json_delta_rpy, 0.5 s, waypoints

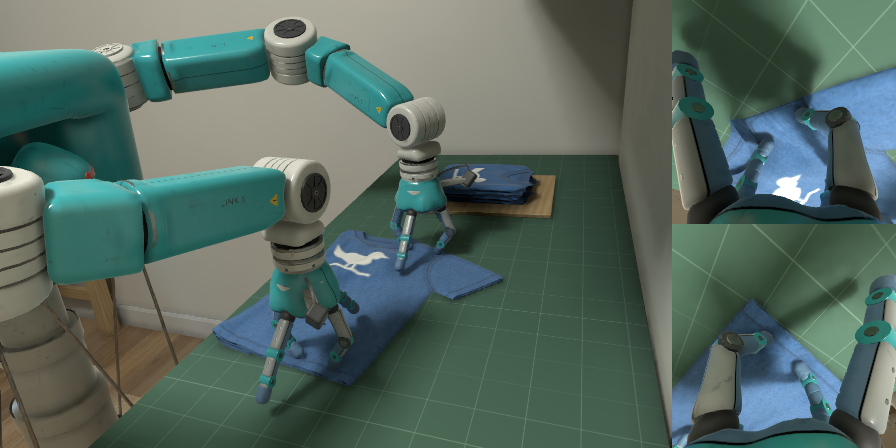R 483 -35 13, 0 0 -100, -96 27 0, 38, tips 0 -26 123, 96 0 108, 0 25 123, -96 0 109. L 572 281 13, 0 2 -100, 96 -27 -1, 37, tips 0 26 122, 96 0 109, 0 -25 122, -93 0 112. Base. Camera 700 -524 393, -30 88 -37, 95 28 -11

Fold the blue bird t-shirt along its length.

{"right": {"position": {"x": 0.1, "y": -0.2, "z": -5.4}, "rotation": {"roll": -0.1, "pitch": 0.1, "yaw": -0.1}, "grip": 0.06, "thumb": {"thumb_x": 0.0, "thumb_y": 12.8, "thumb_z": -3.0}, "index": {"index_x": -9.5, "index_y": 0.0, "index_z": 7.8}, "middle": {"middle_x": 0.0, "middle_y": -14.7, "middle_z": -3.7}, "ring": {"ring_x": 9.7, "ring_y": 0.0, "ring_z": 7.3}}, "left": {"position": {"x": -0.2, "y": 0.2, "z": -5.7}, "rotation": {"roll": 0.1, "pitch": 0.2, "yaw": 0.0}, "grip": 0.00, "thumb": {"thumb_x": 0.0, "thumb_y": -17.3, "thumb_z": -4.7}, "index": {"index_x": -9.4, "index_y": 0.0, "index_z": 7.5}, "middle": {"middle_x": 0.0, "middle_y": 20.7, "middle_z": -6.5}, "ring": {"ring_x": 8.4, "ring_y": 0.0, "ring_z": 6.3}}}
